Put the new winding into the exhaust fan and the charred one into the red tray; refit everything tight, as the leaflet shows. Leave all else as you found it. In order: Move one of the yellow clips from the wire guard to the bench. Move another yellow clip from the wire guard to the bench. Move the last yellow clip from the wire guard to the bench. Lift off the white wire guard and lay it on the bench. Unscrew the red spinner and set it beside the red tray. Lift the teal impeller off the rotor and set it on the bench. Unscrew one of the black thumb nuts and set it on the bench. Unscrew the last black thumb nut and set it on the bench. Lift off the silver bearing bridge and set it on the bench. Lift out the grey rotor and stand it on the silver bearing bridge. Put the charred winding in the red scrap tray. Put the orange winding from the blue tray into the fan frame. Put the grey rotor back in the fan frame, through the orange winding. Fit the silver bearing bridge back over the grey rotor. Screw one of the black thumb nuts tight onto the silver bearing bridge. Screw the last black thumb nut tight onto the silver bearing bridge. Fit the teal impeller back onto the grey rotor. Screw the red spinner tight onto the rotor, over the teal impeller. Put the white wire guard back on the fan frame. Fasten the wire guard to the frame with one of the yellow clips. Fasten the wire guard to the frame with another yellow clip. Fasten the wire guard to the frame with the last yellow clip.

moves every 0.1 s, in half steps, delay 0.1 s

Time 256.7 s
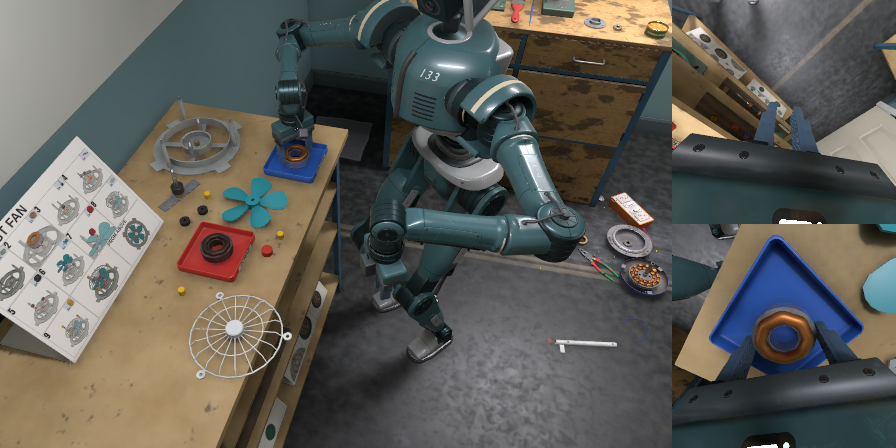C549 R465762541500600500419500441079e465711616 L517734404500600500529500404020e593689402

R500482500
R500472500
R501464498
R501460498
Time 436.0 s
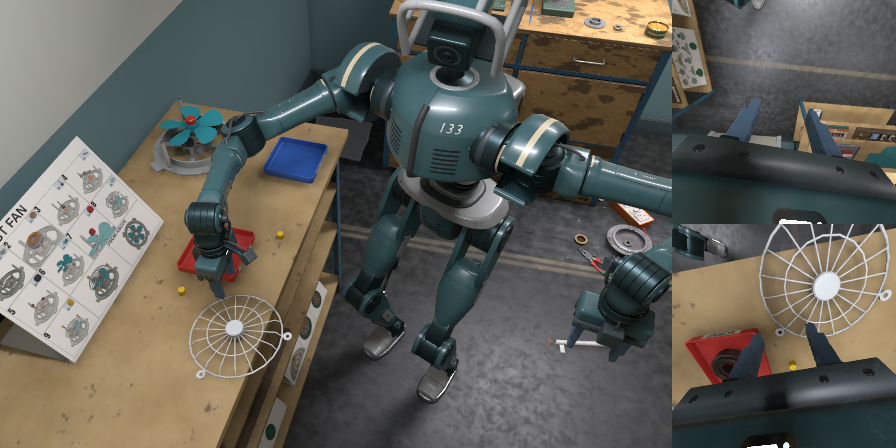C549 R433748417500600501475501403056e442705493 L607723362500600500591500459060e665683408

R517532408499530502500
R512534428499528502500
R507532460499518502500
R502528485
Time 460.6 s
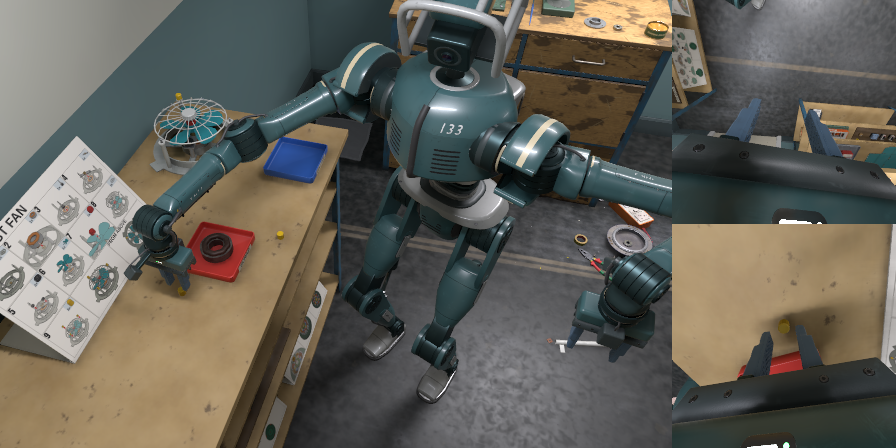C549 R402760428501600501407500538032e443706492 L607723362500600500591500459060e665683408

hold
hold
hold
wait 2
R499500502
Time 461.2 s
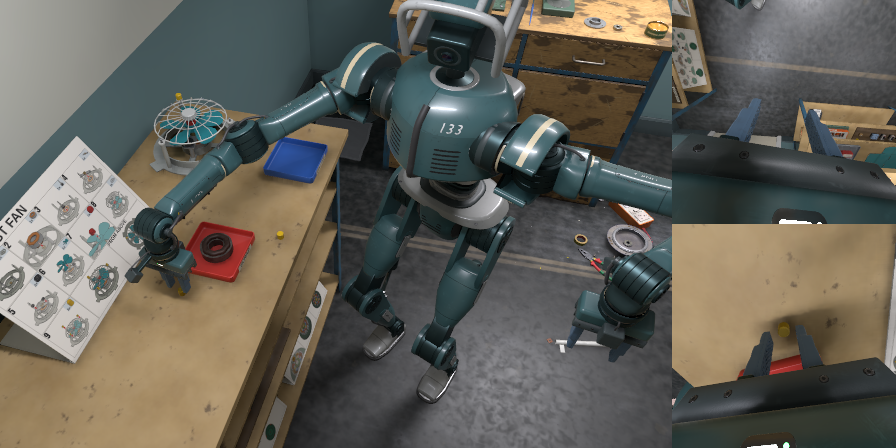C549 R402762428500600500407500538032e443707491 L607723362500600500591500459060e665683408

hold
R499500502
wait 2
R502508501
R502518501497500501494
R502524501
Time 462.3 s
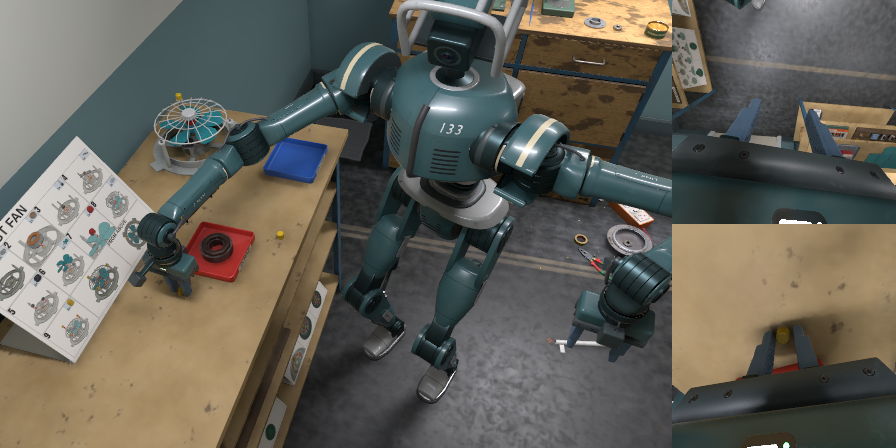C549 R402767429500600499407500537026e443709492 L607723362500600500591500459060e665683408

R499502502500500500474
R500500500
hold
hold
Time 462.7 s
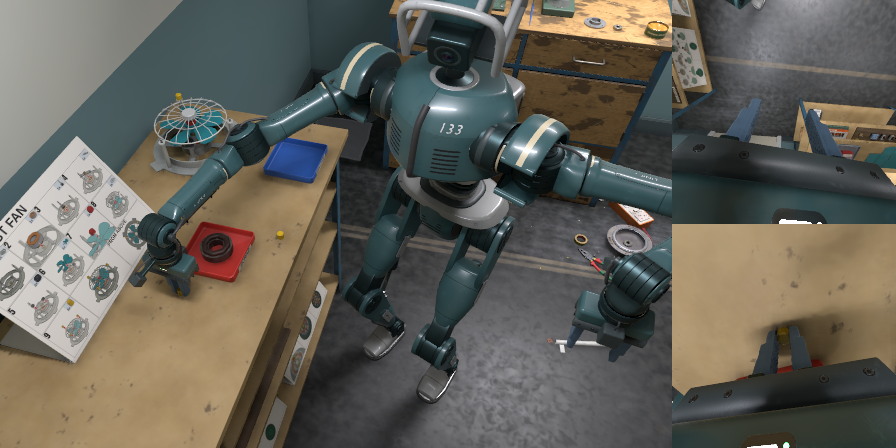C549 R402767429500600499407500537016e443709492 L607723362500600500591500459060e665683408

R500498500
R500492500
R499482502
R499454506
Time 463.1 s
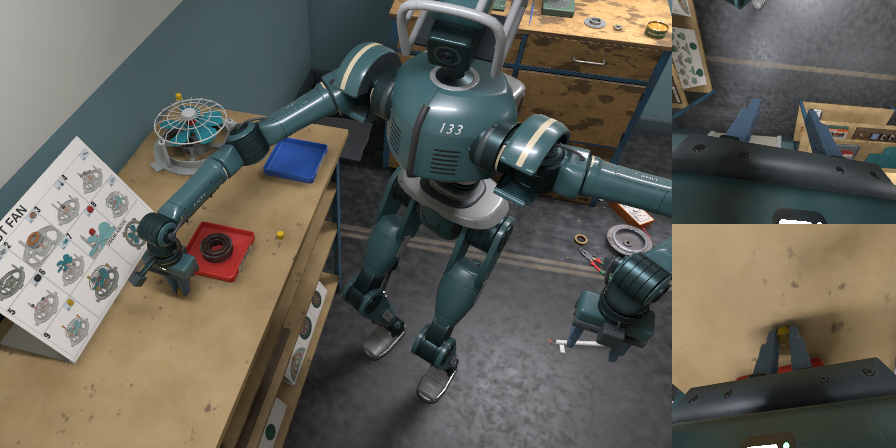C549 R402766429500600499407500537015e443709492 L607723362500600500591500459060e665683408

R495432516
R490442533
R487468555
R482482580
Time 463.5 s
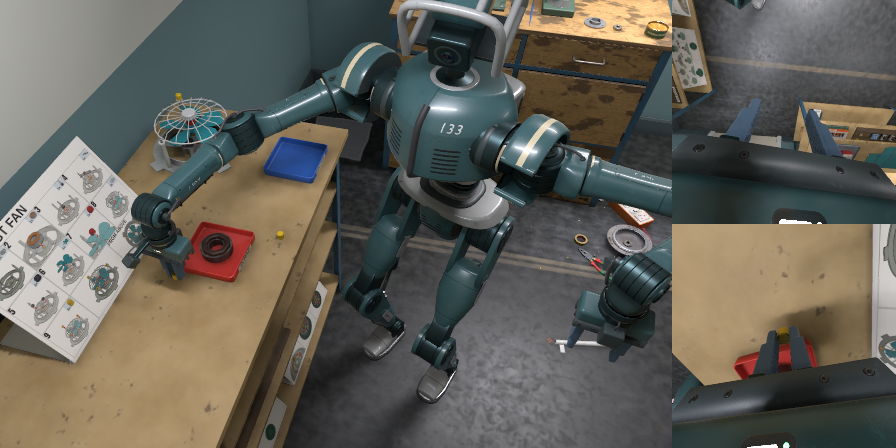C549 R401755434500600499407500537015e440705497 L607723362500600500591500459060e665683408

R474478596
R472476600
R476478593
R478480589
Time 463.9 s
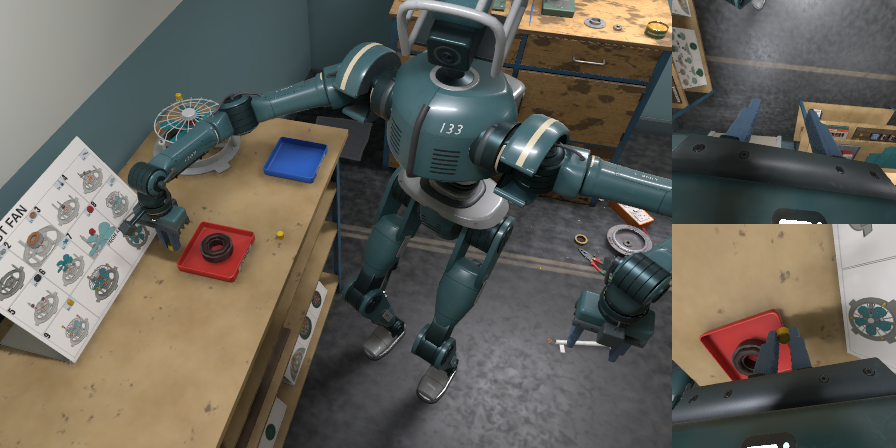C549 R396751453500600499407500538015e436705514 L607723362500600500591500459060e665683408

R477480588
R477480588
R477480588
R477478588
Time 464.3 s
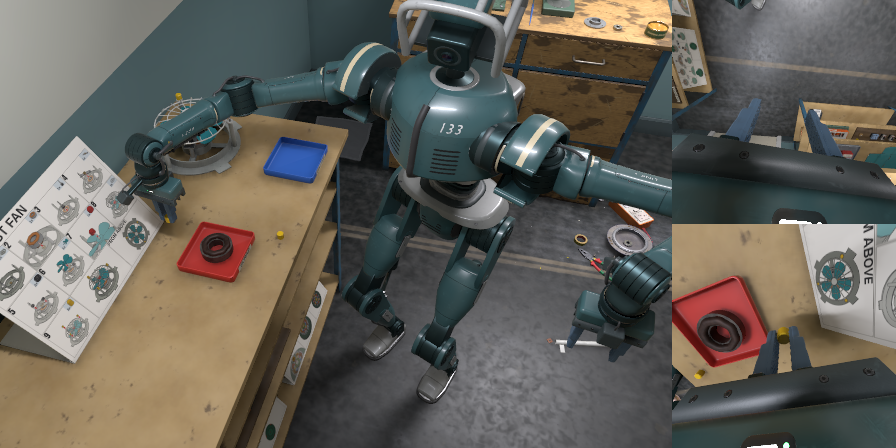C549 R391747471500600499407500537015e436703530 L607723362500600500591500459060e665683408

R478480589
R478480589
R477480588
R477478588503500499500
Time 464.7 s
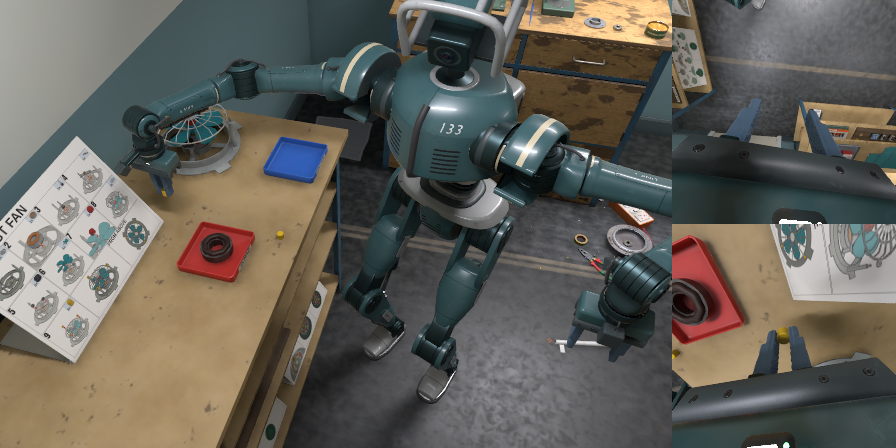C549 R387742490500600499407500537015e438699543 L607723362500600500591500459060e665683408

R477480588
R477480588
R477480588
R477478588
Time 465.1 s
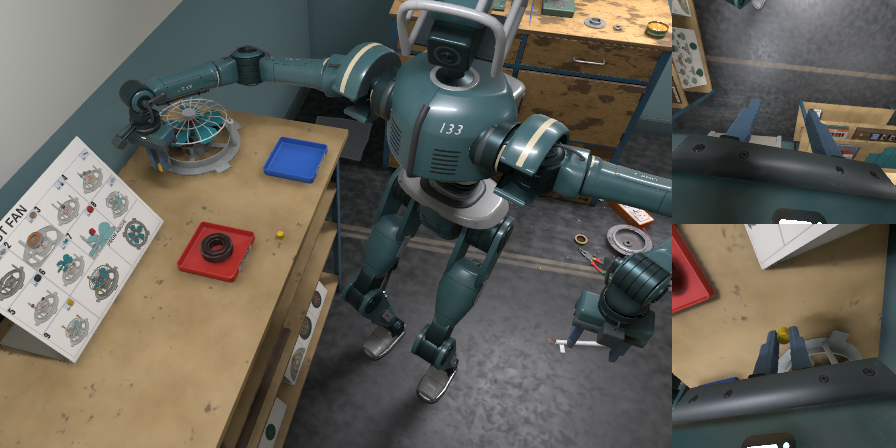C549 R382738508500600500407500537015e441695552 L607723362500600500591500459060e665683408

R477478588
R474478596
R474480601
R479494585
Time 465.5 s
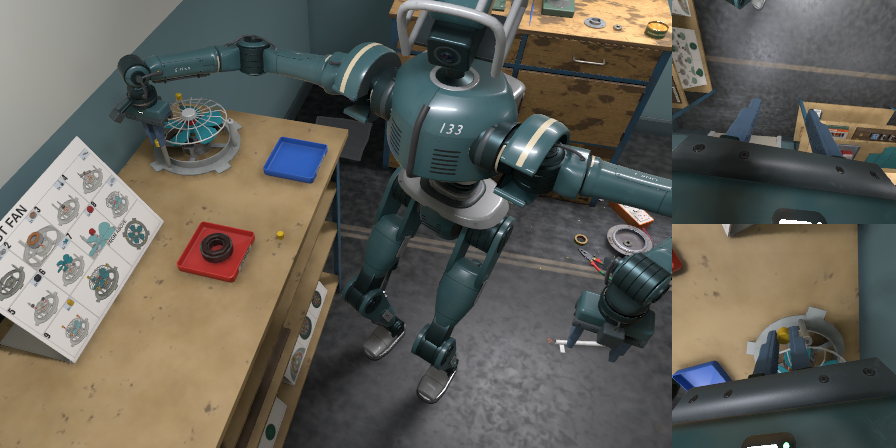C549 R377734528500600500407501537015e443692559 L607723362500600500591500459060e665683408

R486510556
R493522528
R497526510
R500518500
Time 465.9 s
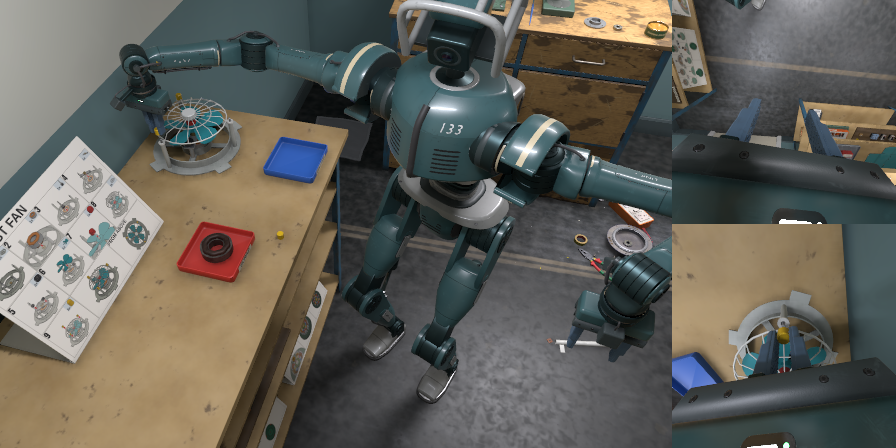C549 R374736538500600500407500537015e445691562 L607723362500600500591500459060e665683408

hold
R500500500
hold
hold
R501504498
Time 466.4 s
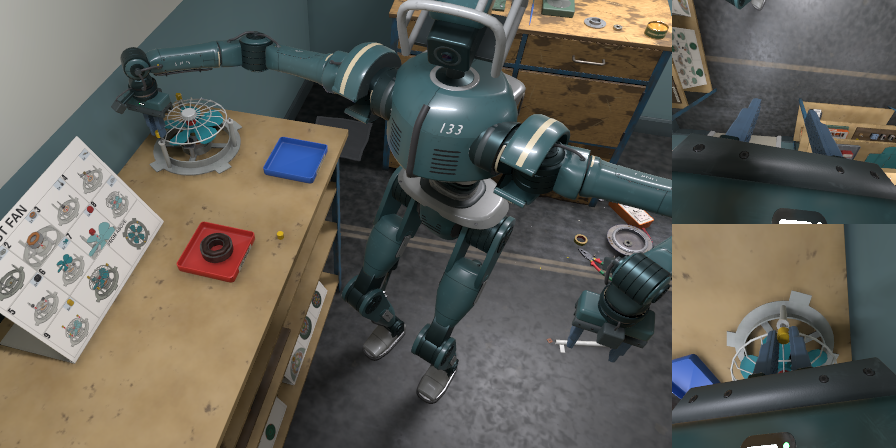C549 R374737538500600500407500537015e445691562 L607723362500600500591500459060e665683408

R501510498499502502500
R501512498
R500510500
R500510500
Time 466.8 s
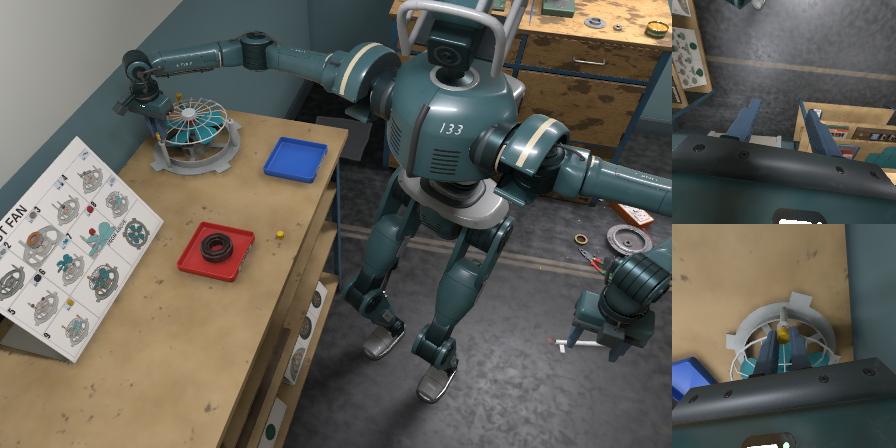C549 R375739538499600499408500538015e445691563 L607723362500600500591500459060e665683408

R500512500
R500508500
hold
hold
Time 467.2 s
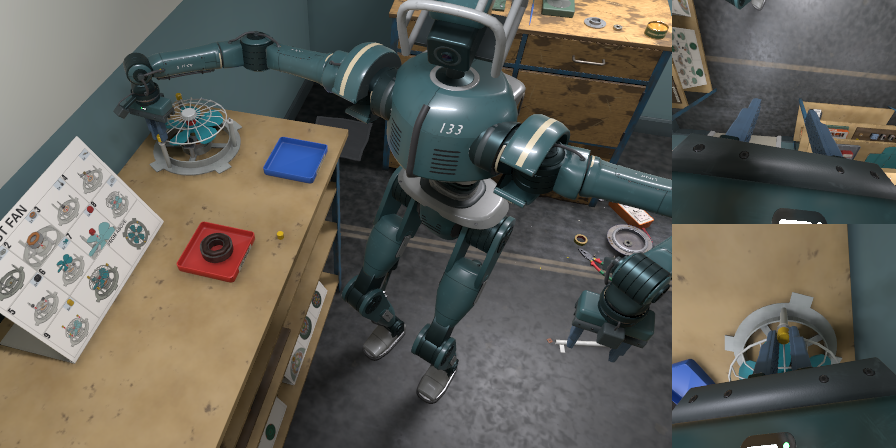C549 R374741538500600500408500538015e446692563 L607723362500600500591500459060e665683408

R500504500
R500508500
R500510500
R500512500
R500514500
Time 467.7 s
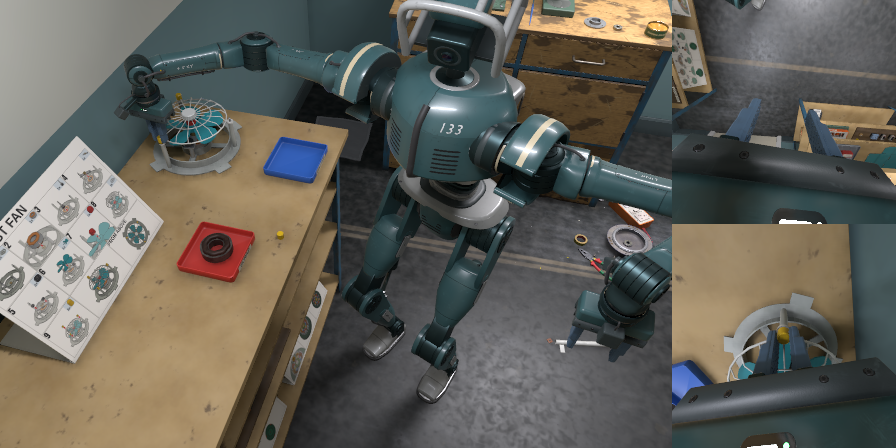C549 R374742538499600500408500538015e446692563 L607723362500600500591500459060e665683408

R500518500
R500520500
hold
hold
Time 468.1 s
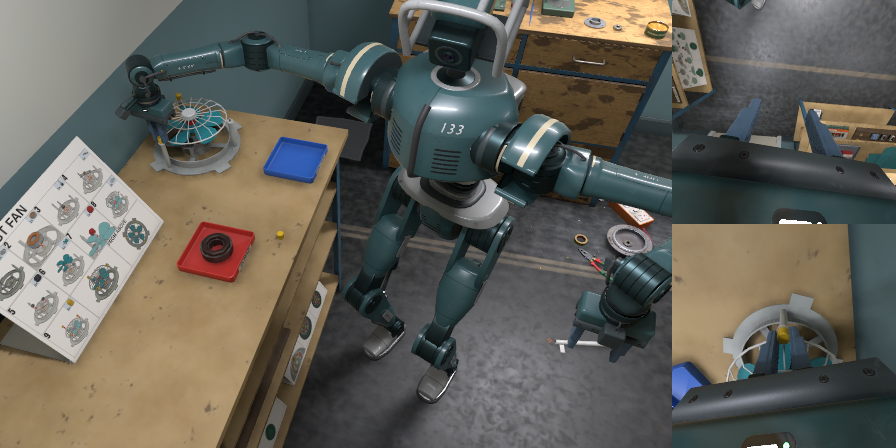C549 R374743538499600499408499538015e446692563 L607723362499600500591500459060e665683408

R500510500
R500502500
R500498500
R500496500
R500494500
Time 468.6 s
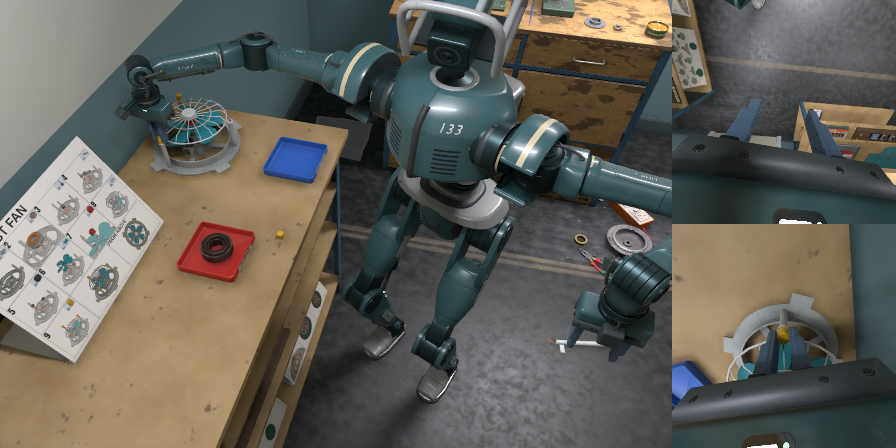C549 R374743538499600499408500538015e446692563 L607723362500600500591500459060e665683408

hold
hold
R500498500
R500500500500500500512
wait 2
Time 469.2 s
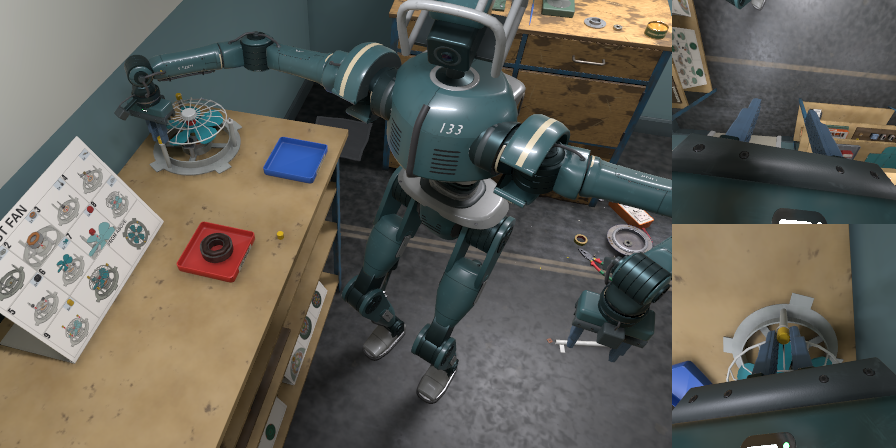C549 R374743538499600499408500538022e446692563 L607723362500600500591500459060e665683408

hold
R500498500
R500484500
R502468497500498500505
R513458489500484500500
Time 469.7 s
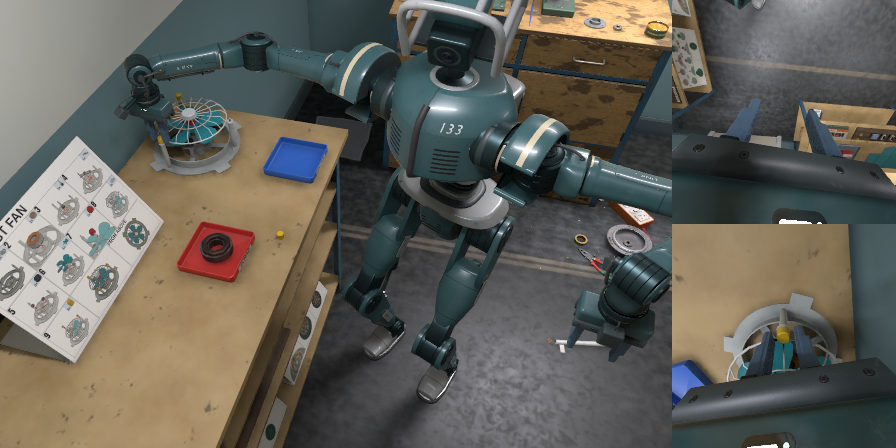C549 R374741538500600499408500538027e446692563 L607723362500600500591500459060e665683408

R526460478500470500500
R547472463500462500500
R566486446501462498500
R575500442501462498500
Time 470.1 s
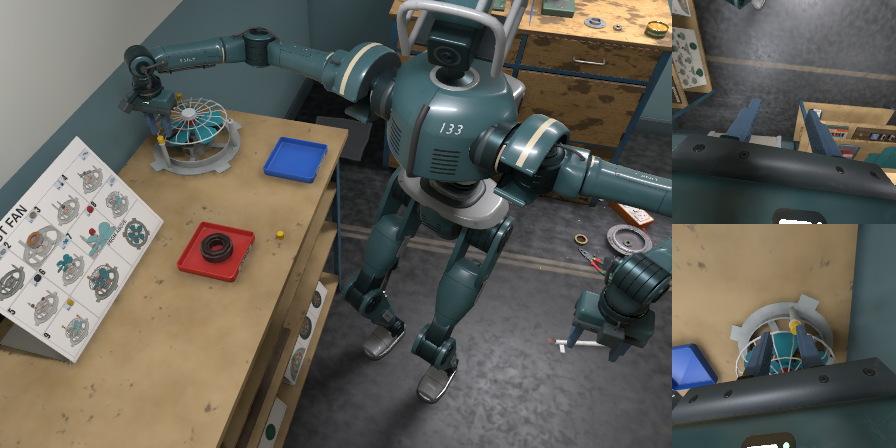C549 R380734533499600499402499521032e447689566 L607723362500600500591500459060e665683408

R576510440499460497500
R575516442499460497500
R574522441498462499500
R574524441498462499500
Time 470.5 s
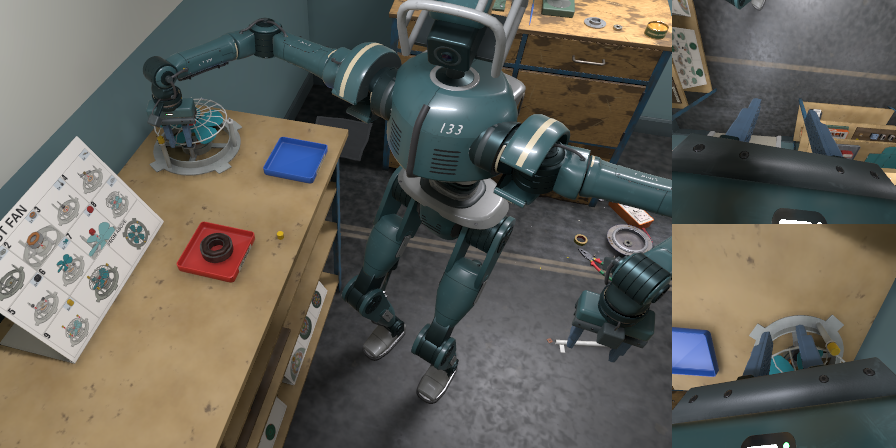C549 R395735521500600500400500493032e451686571 L607723362500600500591500459060e665683408

R573526443501462498500
R571526442501462498500
R571526442498460499500
R572526444498460499500
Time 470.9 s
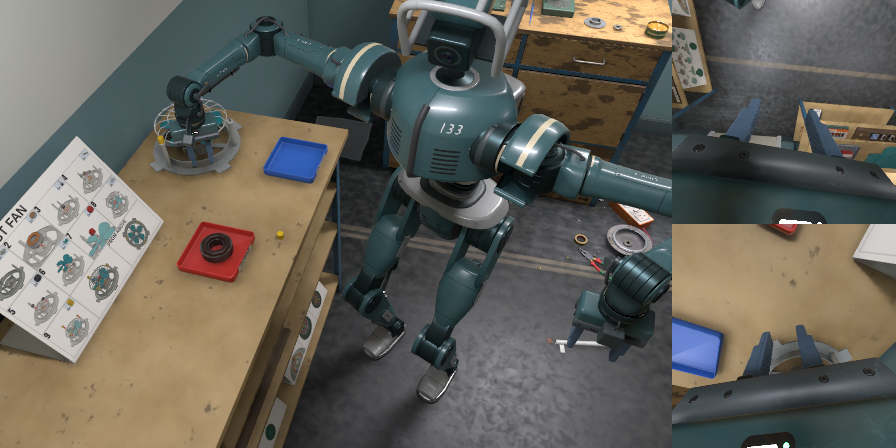C549 R410740509500600501406500466032e452686571 L607723362500600500591500459060e665683408

R572526444500462500500
R571526442500462500500
R571524442498462499500
R572524444499462497500
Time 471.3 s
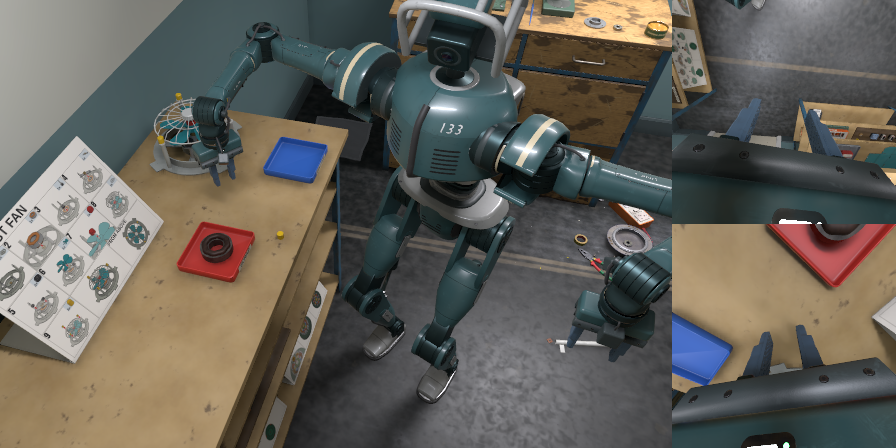C549 R425745497499600500419499441032e449689568 L607723362500600500591500459060e665683408

R572524444501462498500
R570526443500460500500e476532454
R571526442500462500500
R577526439498462499500
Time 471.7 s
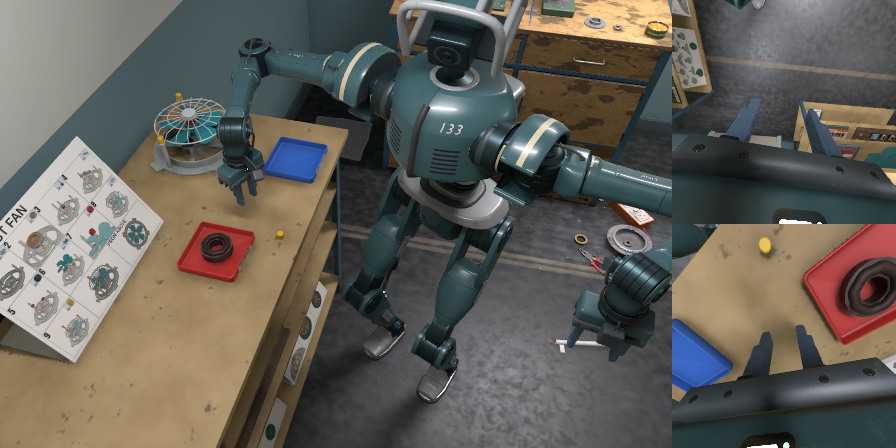C549 R439750485500600500439500421032e445696560 L607723362500600500591500459060e665683408

R580530438500462500500
R567532449500462500500
R549532459500464500500
R526532478498476499500
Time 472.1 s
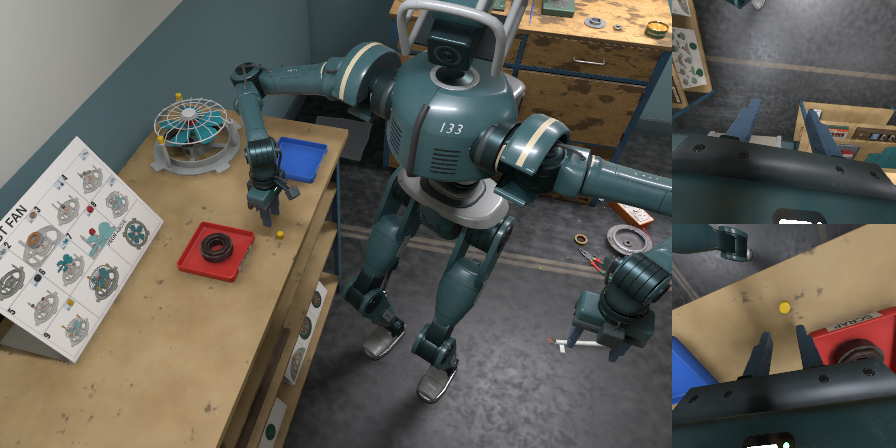C549 R455756473499600500463500407032e440705547 L607723362500600500591500459060e665683409

R509528492
R500518500
hold
hold
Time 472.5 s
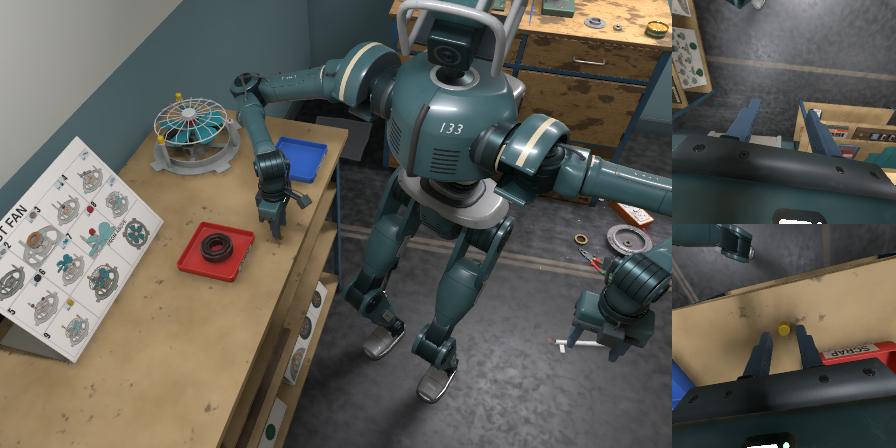C549 R458762470500600500473500404032e440709543 L607723362500600500591500459060e665683409

hold
hold
R499508502
R499516502502500501494
R500524500
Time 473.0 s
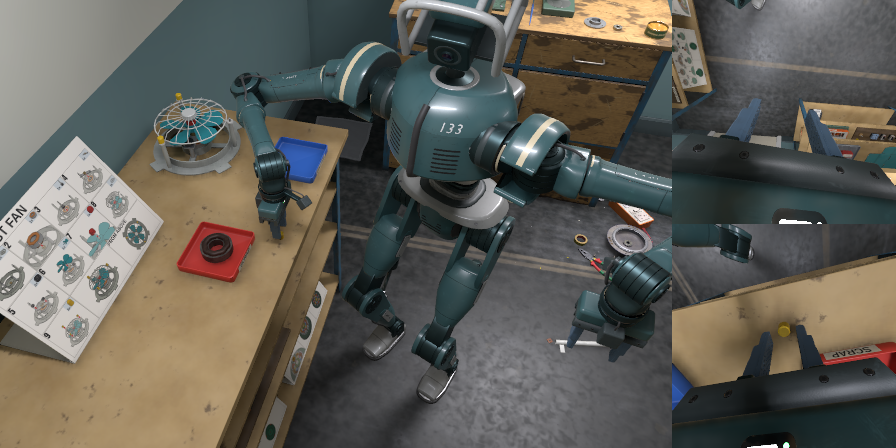C549 R458763470500600500473500404032e440709544 L607723362500600500591500459060e665683409

R500524500
R500518500
hold
hold
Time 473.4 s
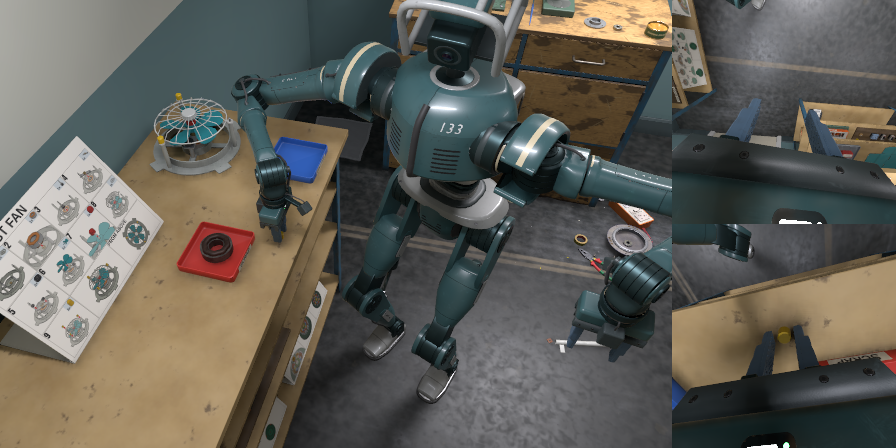C549 R458767470499600500473500404026e441711543 L607723362500600500591500459060e665683409

R500500500498502499474
hold
R500500500500500500500
hold
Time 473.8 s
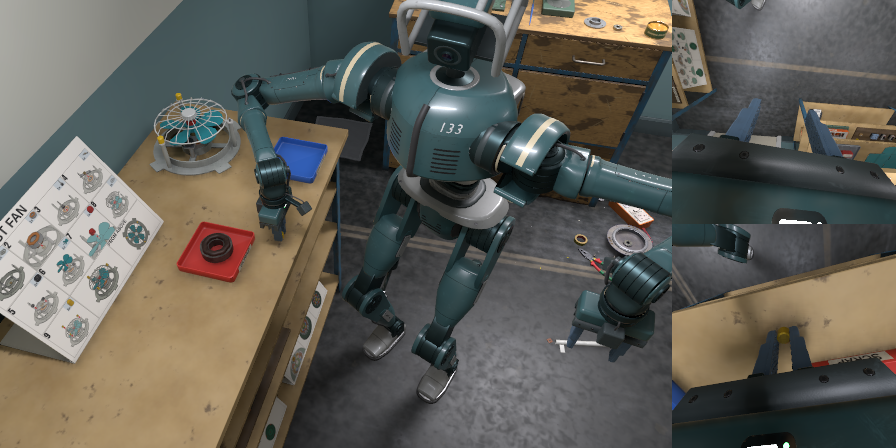C549 R458767470500600500472500404016e441711544 L607723362500600500591500459060e665683409

hold
R500494500
R498484503
R489472523
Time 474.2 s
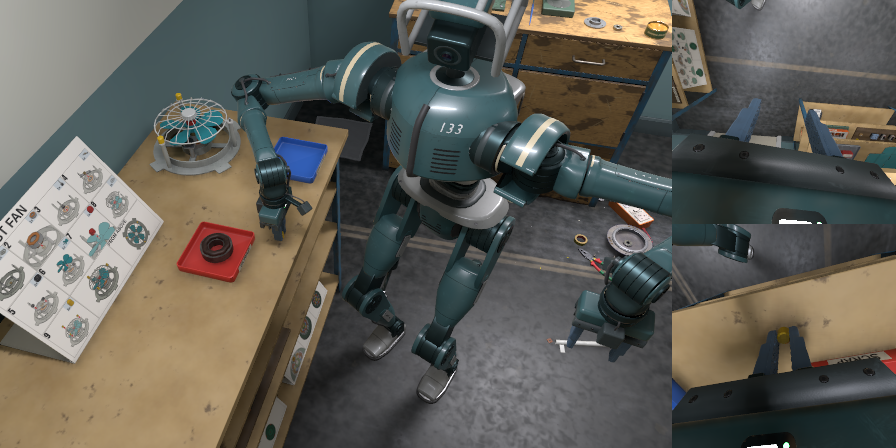C549 R458767470499600500472500404016e441711543 L607723362500600500591500459060e665683409

R478464550
R466462578
R460464593
R459466594
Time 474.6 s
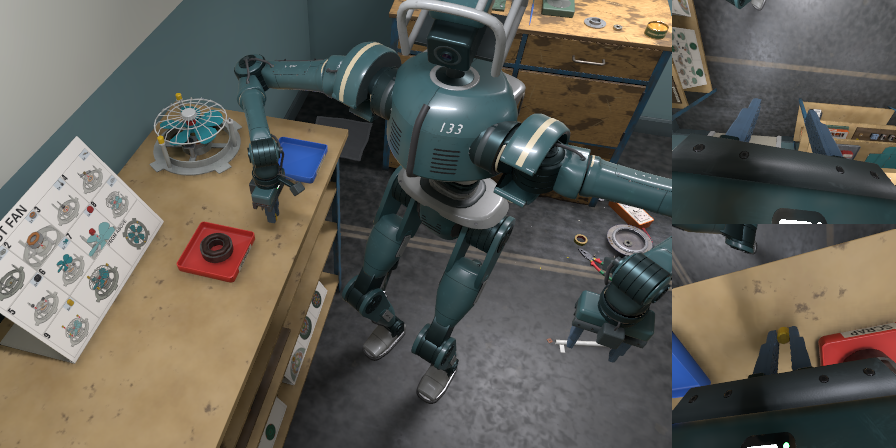C549 R453759482499600500472500404016e443703554 L607723362500600500591500459060e665683409

R461466591
R460468588
R459468590
R459468590e567432560
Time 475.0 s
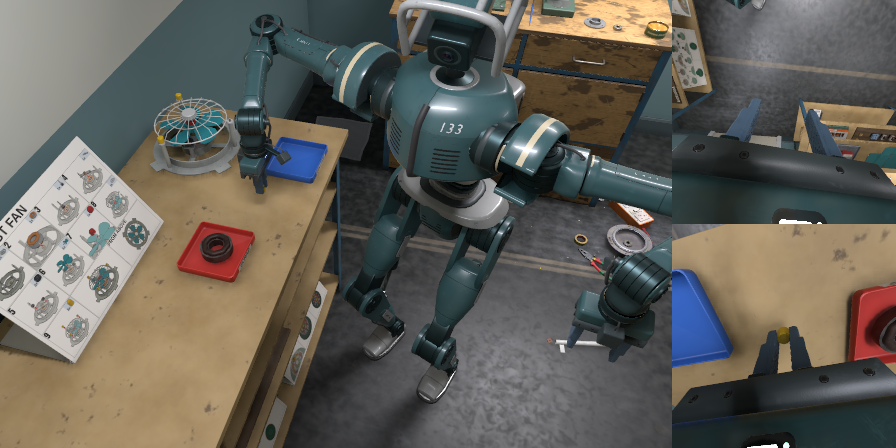C549 R444752501499600500473500404016e453685573 L607723362500600500591500459060e665683409

R460468588e570442555
R460468588
R460468588
R460468588
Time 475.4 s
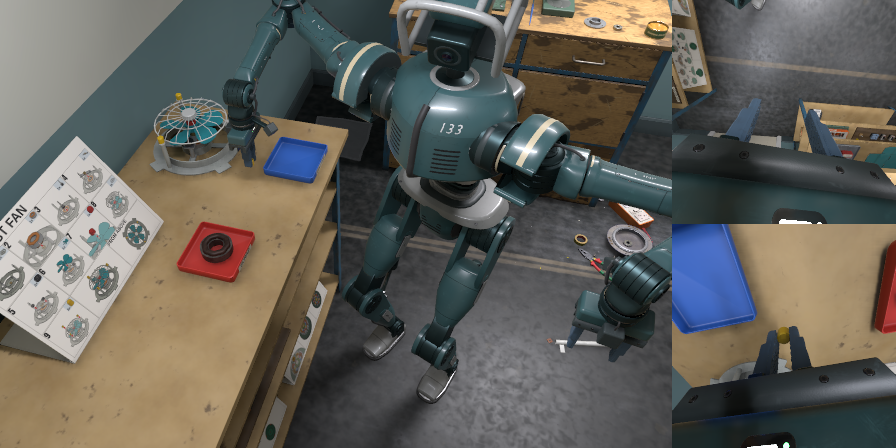C549 R436746520500600500472499404016e467672584 L607723362500600500591500459060e665683409

R461468591
R459468594
R457468593e543490518
R458468591
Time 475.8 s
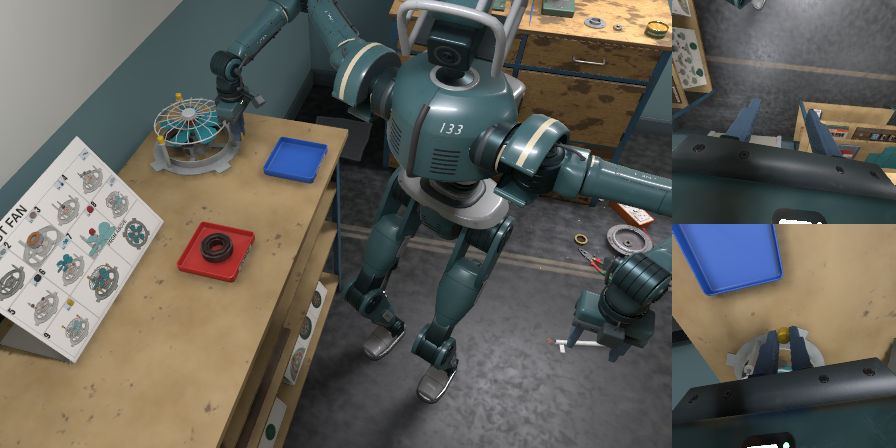C549 R428739539500600499472499404016e479664589 L607723362500600500591500459060e665683408

R459472590
R464484581
R471498566
R483512541
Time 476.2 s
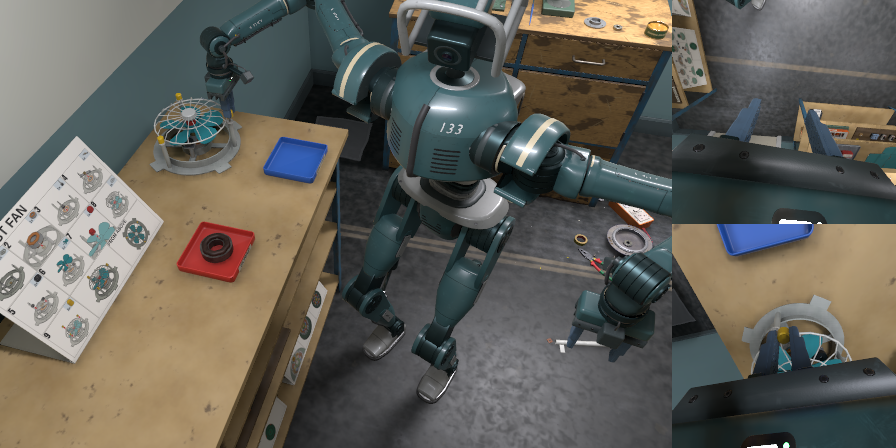C549 R420734556500600499473499404016e485664591 L607723362500600500591500459060e665683409

R493520517
R499516502
hold
hold
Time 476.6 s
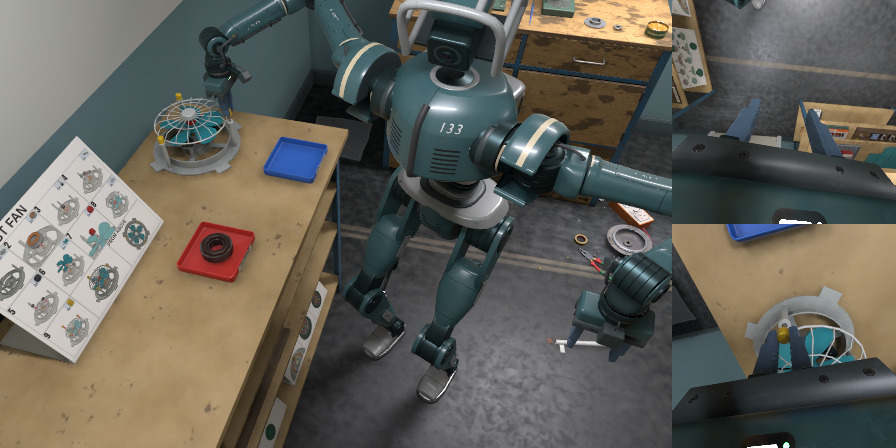C549 R419737560500600500473500404016e485664591 L607723362500600500591500459060e665683409

hold
R500506500
R499512497
R499512497
R500510500
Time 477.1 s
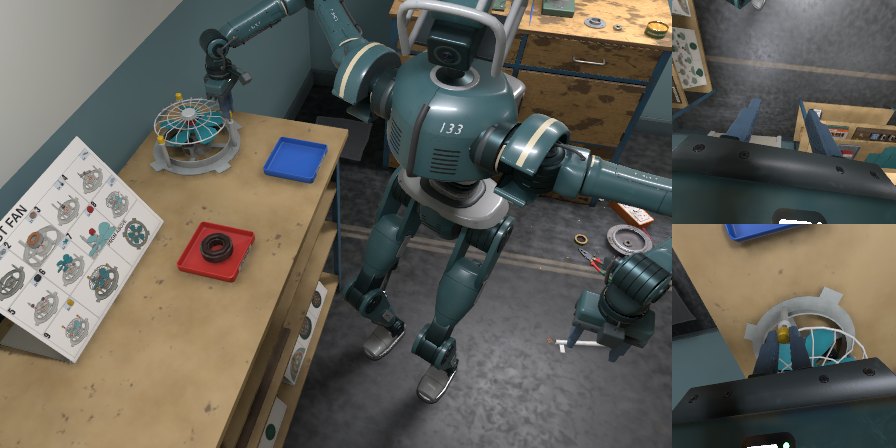C549 R419739560500600500472500404016e485664591 L607723362500600500591500459060e665683409

R500510500
R500512500
R500510500
hold
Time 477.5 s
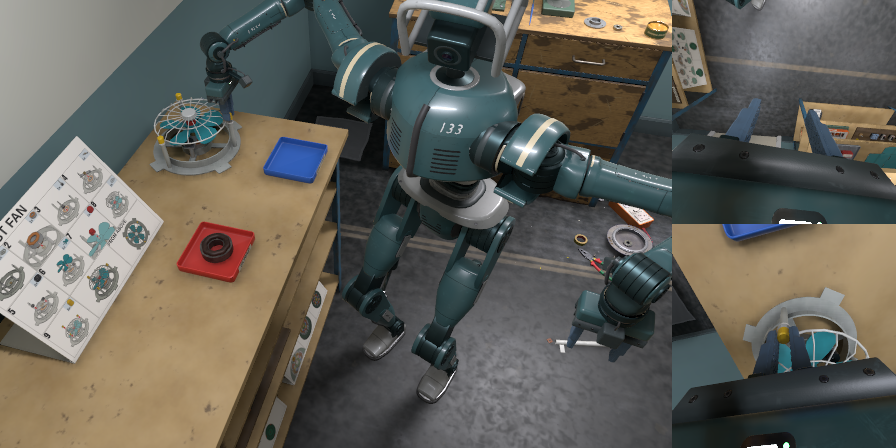C549 R419741560500600500472500404016e484665591 L607723362500600500591500459060e665683409

R500500500
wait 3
R500504500
R500506500
R500510500
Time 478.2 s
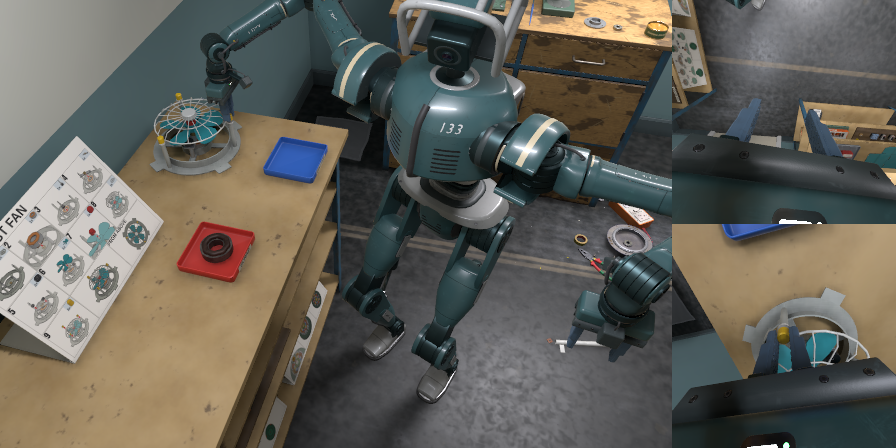C549 R419741560500600500472500404016e484665591 L607723362500600500591500459060e665683409

R500512500
R500516500
R500522500
hold
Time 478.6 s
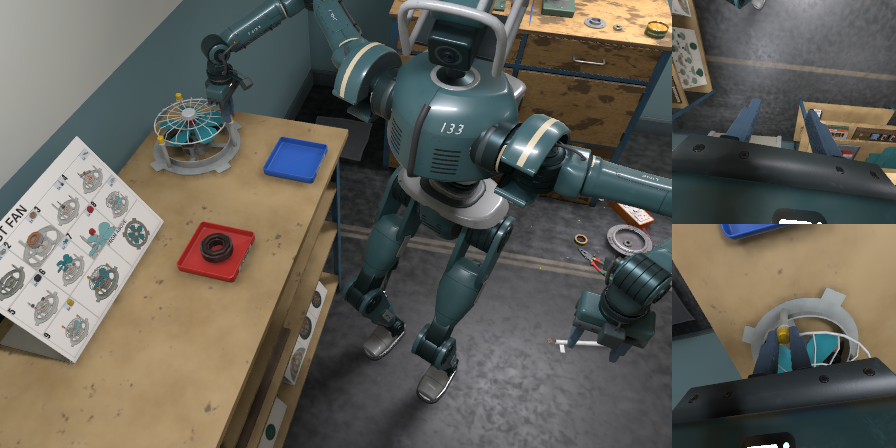C549 R419742560499600500472500404016e483665591 L607723362499600500591500459060e665683409

hold
hold
R500512500
R500502500
R500498500
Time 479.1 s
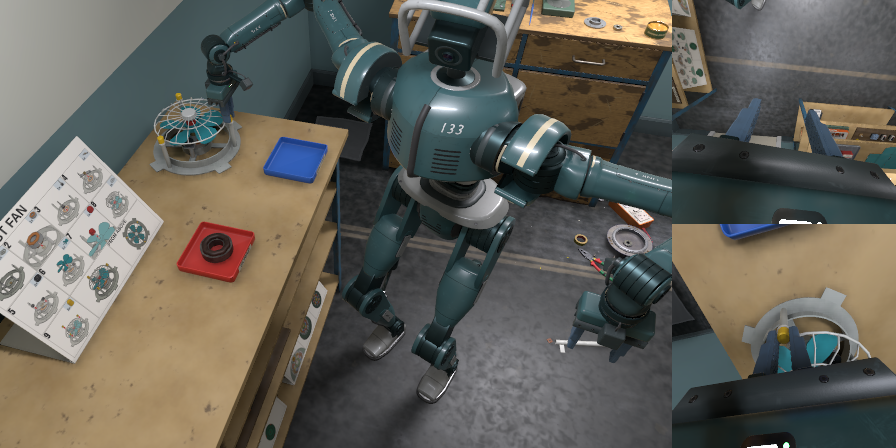C549 R419742560499600500472500404016e483665591 L607723362500600500591500459060e665683409

R500496500
hold
R500494500
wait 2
R500498500
R500500500500500500511
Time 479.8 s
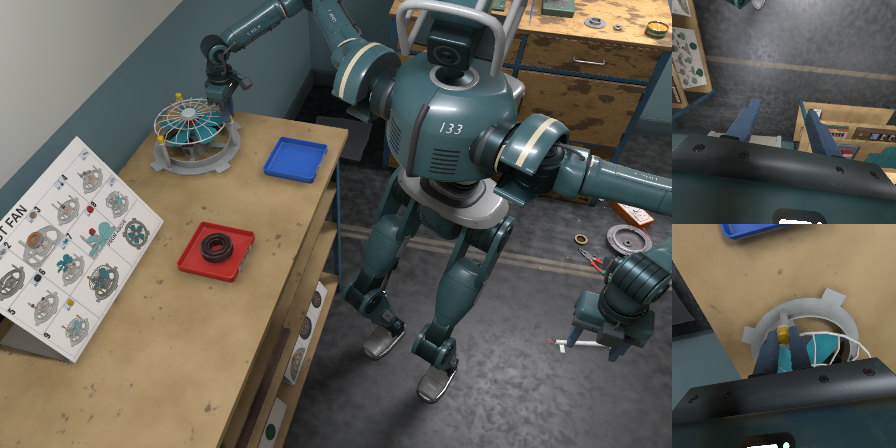C549 R419742560500600500472500404016e483665591 L607723362500600500591500459060e665683408

hold
hold
hold
R500498500
R500484500
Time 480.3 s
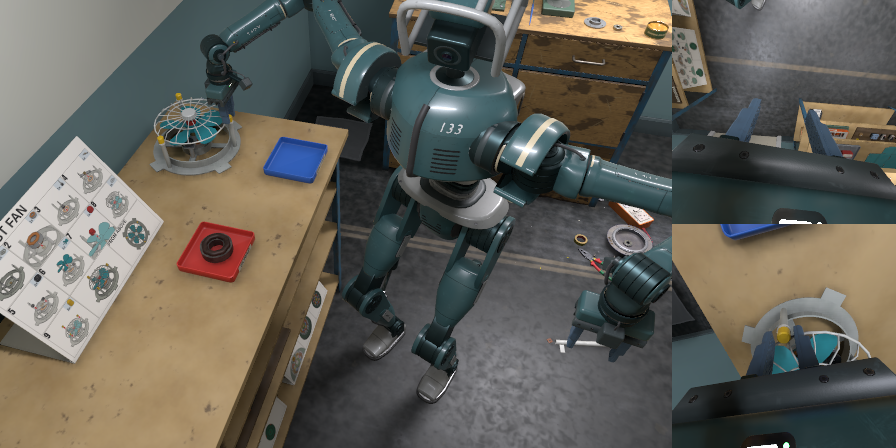C549 R419742560500600500472500404027e483665591 L607723362500600500591500459060e665683408

R503468499500500500533
R516456488e519496507
R530450476
R551448460500502500500
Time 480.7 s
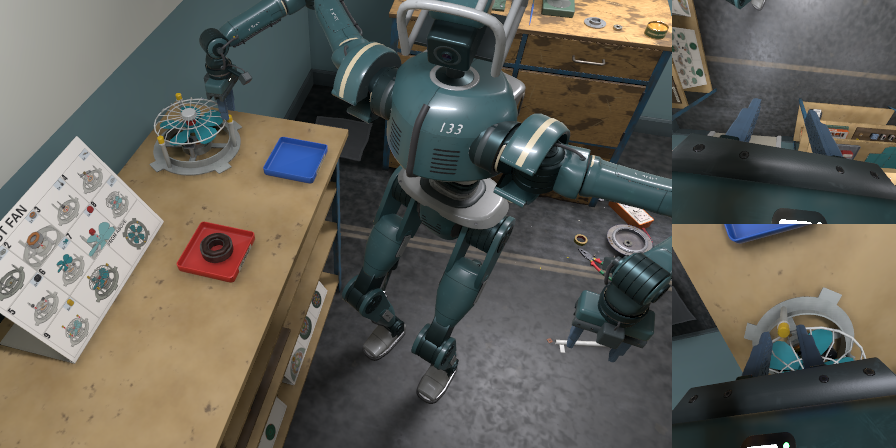C549 R420737559500600500472500404038e485664591 L607723362500600500591500459060e665683409

R568448447
R573452443
R567458449
R541474469
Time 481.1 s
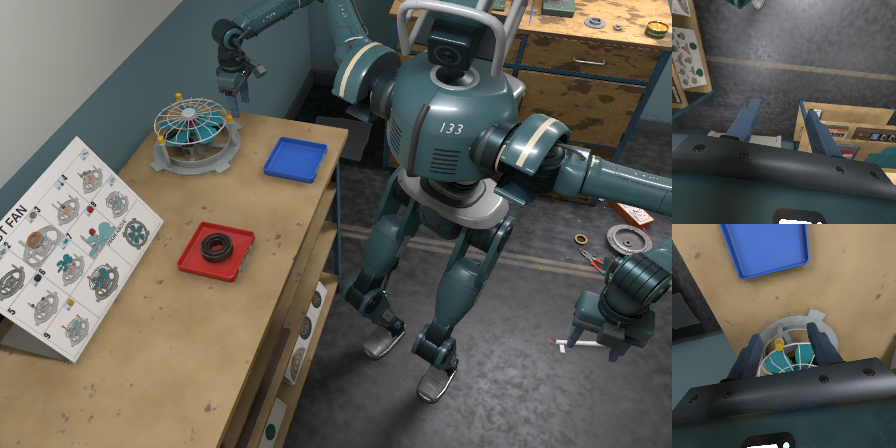C549 R432726549499600500472500404060e493660592 L607723362500600500591500459060e665683409

hold
hold
hold
hold
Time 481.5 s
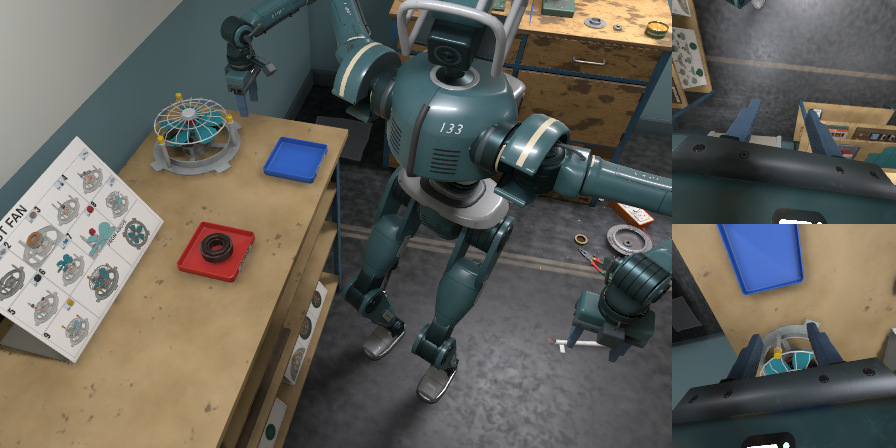C549 R437723545500600500472500404060e495659593 L607723362500600500591500459060e665683409

hold
R501500498
hold
R499500497
hold
R500500500
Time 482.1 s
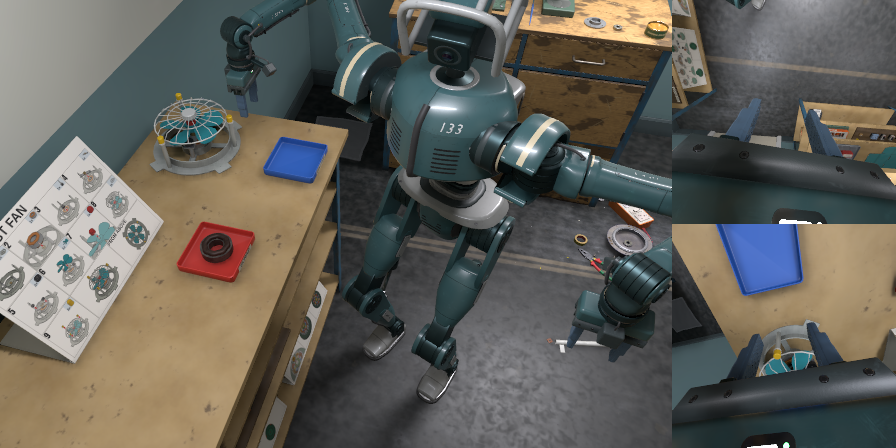C549 R437723545500600500472500404060e495659593 L607723362500600500591500459060e665683409

hold
hold
hold
hold
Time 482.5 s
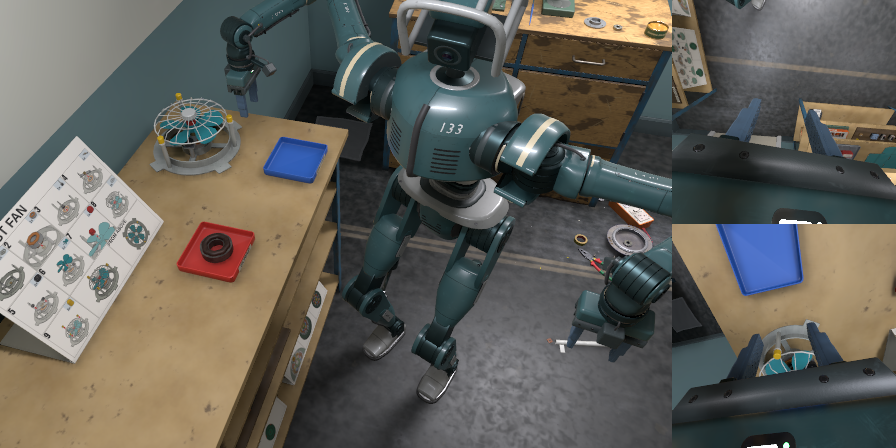C549 R437723545500600500472500404060e495659593 L607723362500600500591500459060e665683409

hold
hold
hold
hold
